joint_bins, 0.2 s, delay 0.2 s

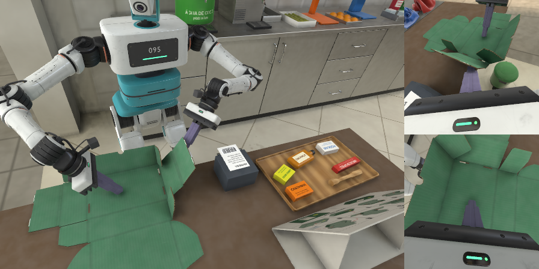R joints 68 59 -67 83 -74 77 -65, 517 -274 819, 6 50 -86, 100 -10 2, 0. L joints 60 35 -62 112 -112 60 4, 493 -29 882, 32 -67 -67, -90 -43 0, 0. Torso joints 270. Base. Camera 1042 -279 1502, -64 38 -67, 46 89 6

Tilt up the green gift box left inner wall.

128 128 128 128 128 128 128 0 135 120 126 121 131 136 128 0 128 128 128 128
